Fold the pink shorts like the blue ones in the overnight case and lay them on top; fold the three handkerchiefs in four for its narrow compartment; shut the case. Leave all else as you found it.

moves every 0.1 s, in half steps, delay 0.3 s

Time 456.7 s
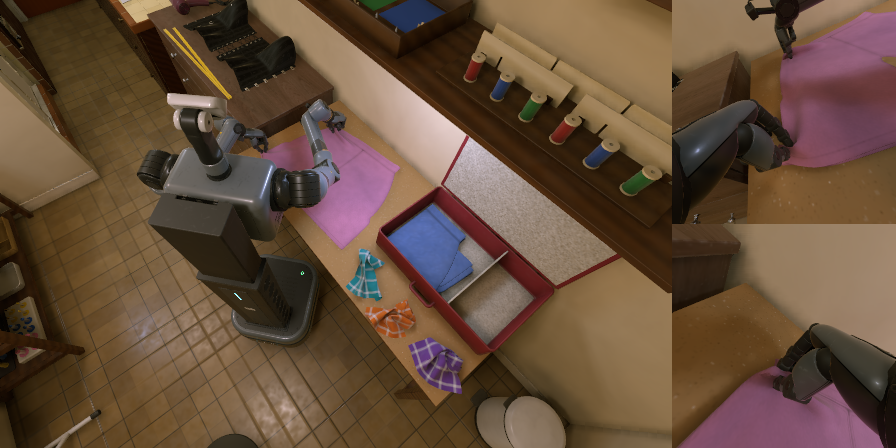C562 R500798542500600500577500564000t517532622i524548624m506548621r486543556e491747436 L414793507515596479429496430000t513457622i524445624m506455563r486458557e356767421

R505480497 L506478493
R505480497 L506478495
R506480495 L504476495
R506480493 L506476493
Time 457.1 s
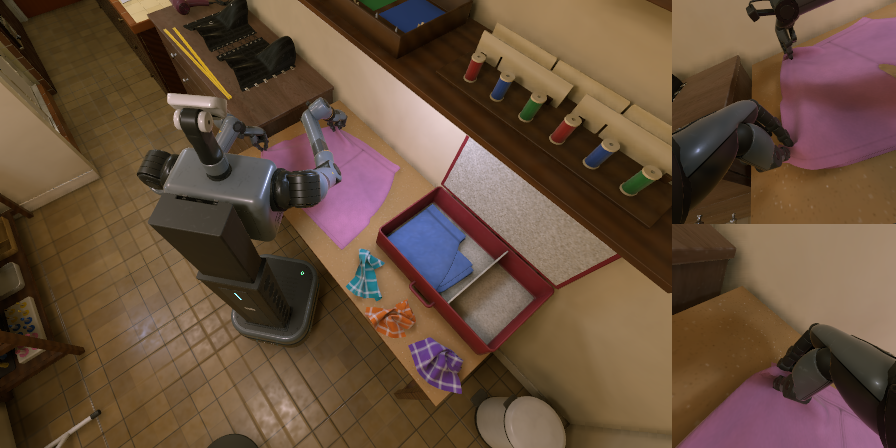C562 R501794541500600500577500564000t517532622i524548624m506548621r486543556e492747435 L415788506515597479429496430000t513457622i524445624m506455563r486458557e356767421

R511474491 L509470490
R514470487 L512466487e493496510
R515468486 L515462486e481492515
R515466484 L515462486e487494515
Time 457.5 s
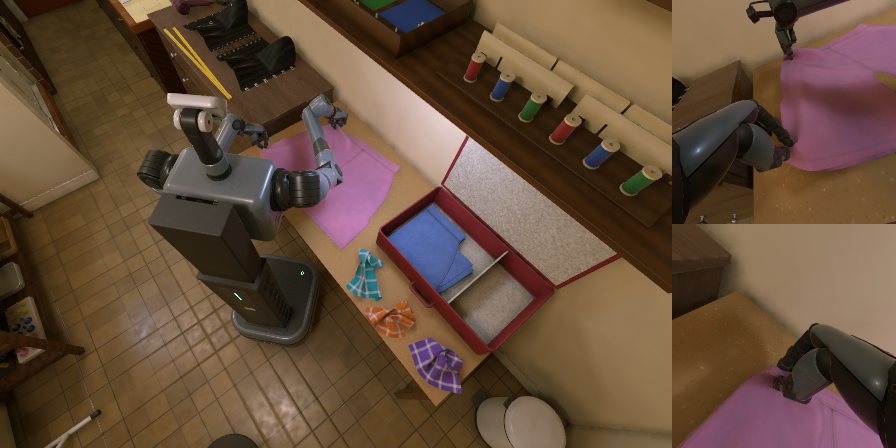C562 R503790541500600500577500564000t517532622i524548624m506548621r486543556e493747435 L417783505515597479429496430000t513457622i524445624m506455563r486458557e357767422

R517466484 L513464485
R515470486 L513466485
R509482492 L509478492
hold
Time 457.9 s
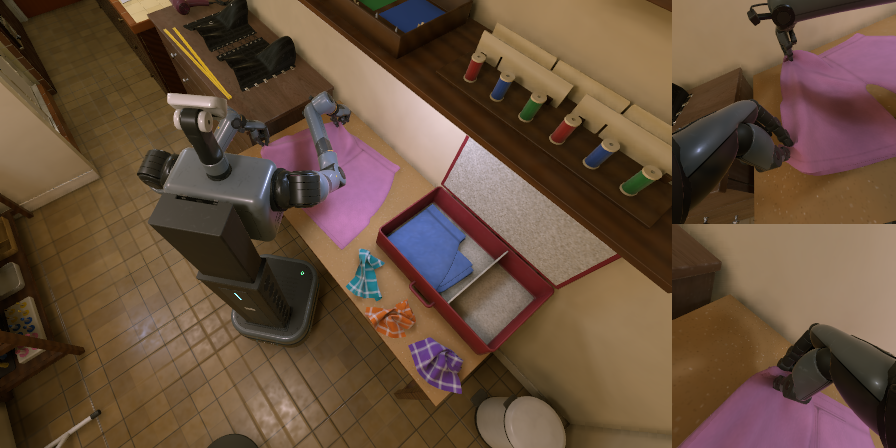C562 R506783537500600500577500564000t517532622i524548624m506548621r486543556e496748432 L420775502515597479429496430000t513457622i524445624m506455563r486458557e355766425

hold
hold
R500498500
hold
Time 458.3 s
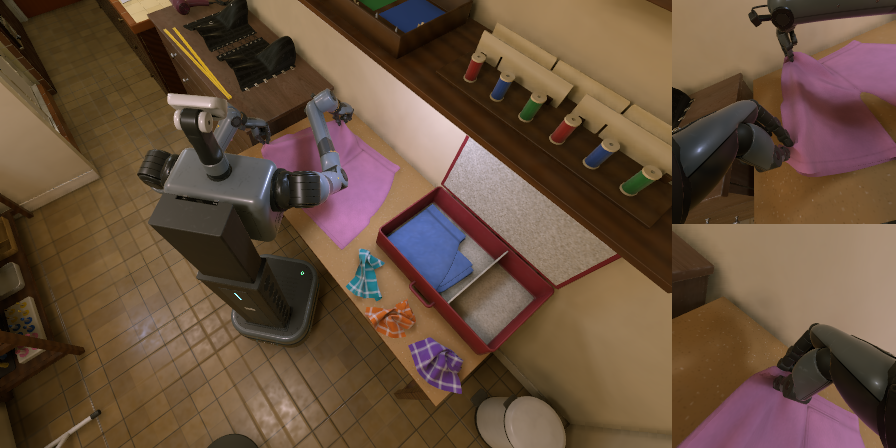C562 R508779535500600500577500564000t517532622i524548624m506548622r486543556e498749431 L422770500515597479429496430000t513457622i524445624m506455563r486458557e355766426

R501498498 L501496496
R506490493502500501500 L509482490502502501500
R510482486503500503500 L520468483
R513478483503500503500 L526460476504502501500
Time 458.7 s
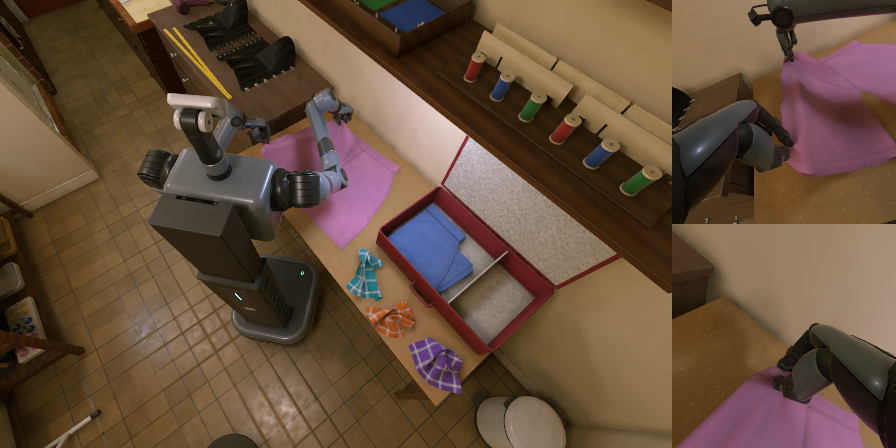C562 R508779536500600500577500564000t517532622i524548624m506548622r486543556e498749431 L421770500515597479429496430000t513457622i524445624m506455563r486458557e355766426

R513480483503500503500 L524458476504502501500
R511478484 L523458478504502499500
R511478484501500502500t504532486 L523458478504504499500
R511478484503500503500 L523460478e500490523
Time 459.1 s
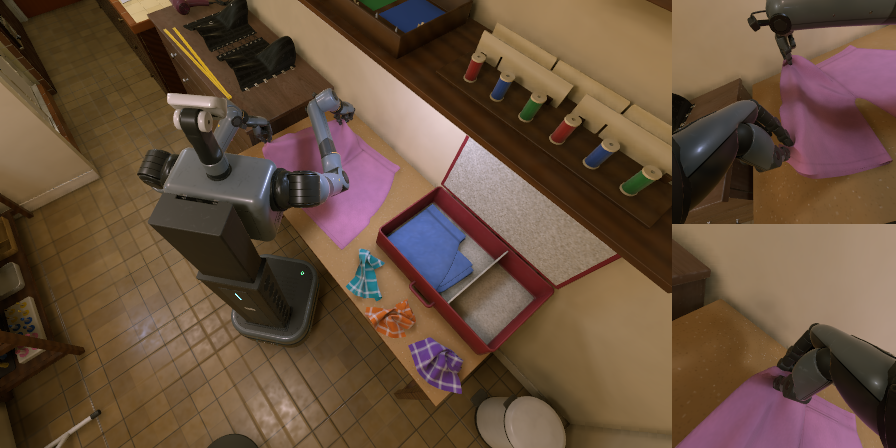C562 R509775533498600502577500564000t517532622i524548624m506548622r486543556e500750429 L425764497515597480428497431000t513457622i524446624m506455563r486458557e357766427

R511480482503500503500 L524460476502502501500e489486530
R513482483503500503500 L525466472504502501500e497490524
R516486482503500503500 L528472469504504501500
R516486482504500501500 L531474465501504502500
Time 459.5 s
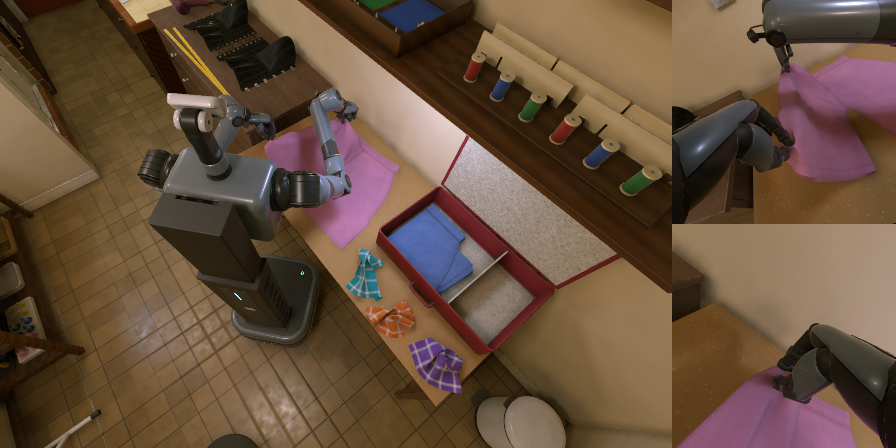C562 R512771530496600504577500564000t517532623i524548624m506548622r486543556e502751426 L430755492514598483427499432000t513457622i524446624m506455563r486458557e358764431

R516488482503500503500 L533474466501502502500
R517486484503500503500 L531476465501502502500
R515486484503500503500e515502484 L528474467503502503500
R516488482503500503500 L528474467e509486526
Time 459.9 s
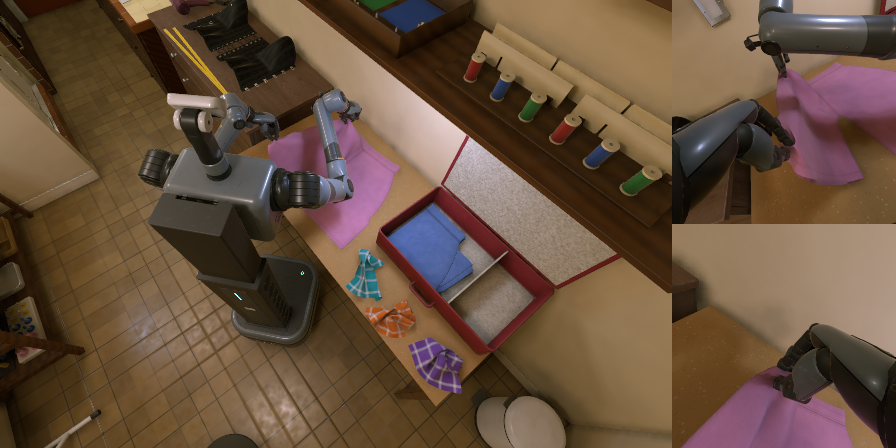C562 R515767526495600507577500564000t517532623i524548624m506548622r486543556e504753423 L436749485513598486426500433000t513457622i524446624m506455563r486458557e360763435

R516486482503500503500 L531474465502502501500e503480534
R513488483503500503500 L531476465501502502500e512482531
R515488484503500503500 L528478467501502502500e522486523
R518488480503500503500 L532482463501504502500e517484526
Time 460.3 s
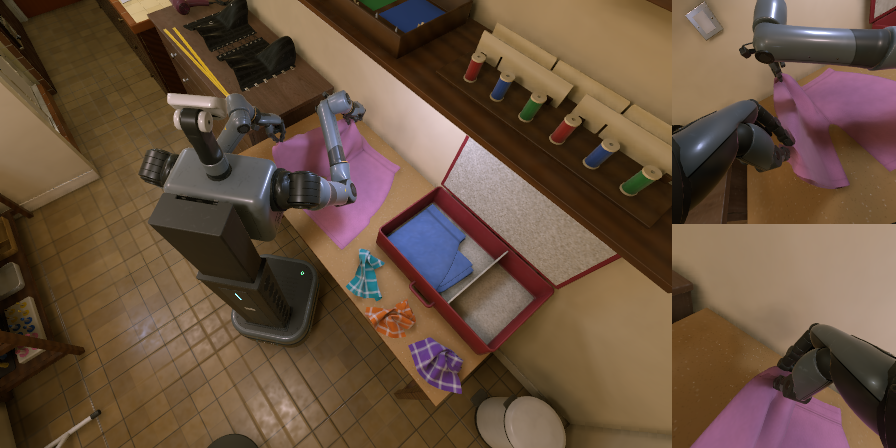C562 R518764523492599510577500564000t517532623i524548624m506548622r486543556e507753419 L443743478511599487425500434000t513457622i524446624m506455563r486458557e363761439

R519492478503500503500 L535488460501504502500e510480530
R519494478503498503500 L535490460502502501500e514482525
R519496478503498503500 L533490460502502501500e516480525
R519494478503500503500 L533490460502504501500e514474531
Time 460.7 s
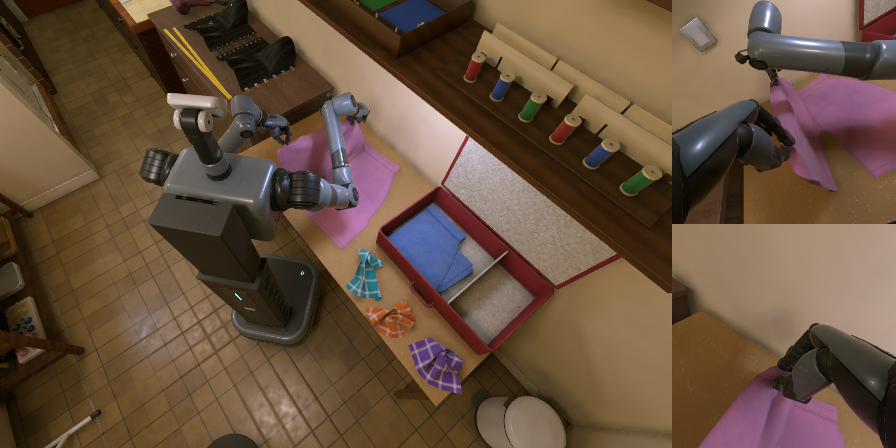C562 R522762519490599513577500564000t517532623i524548624m506548622r486543556e508755416 L450738470508599489424499435000t513457622i524446624m506455563r486458557e367757446

R519494478503500503500 L532490461502504501500e515470536
R519494478505500504500 L532492461501502502500e517466536
R519494478505498504500 L532492461501502502500e521462535
R519494478503498503500 L535490460e523462534
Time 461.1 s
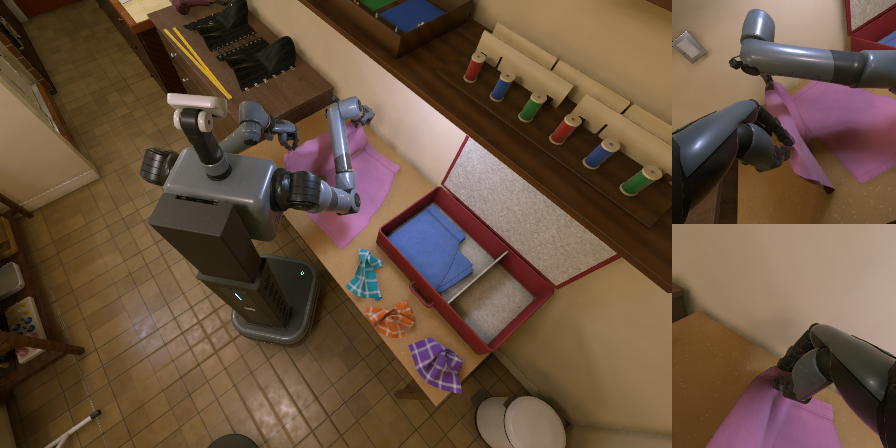C562 R526761514487598515576500565000t517532623i524548624m506548622r486543556e510756411 L458736461507599491422500437000t513457622i524446624m506455563r486458557e369752452

R519496478503500503500 L532492463500502500500e525464530
L519494478e516478517
R503498497 L504496493500502500500
hold
